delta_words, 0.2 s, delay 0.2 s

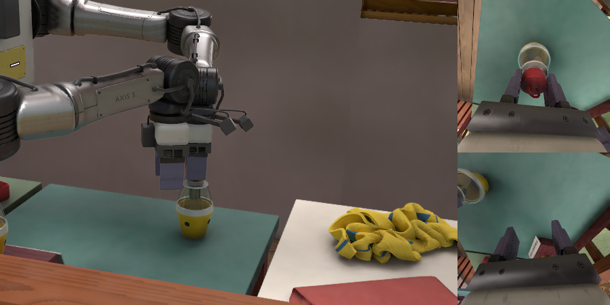R -85 426 1125, 0 100 0, 21 0 -98, 60. L -44 475 1296, 0 100 0, 9 0 -100, 41. Base. Camera 616, 2 32 95, 100 -5 0

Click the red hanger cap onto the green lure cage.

R right 0 L down 12 tipaway 0 close 5 B500500500
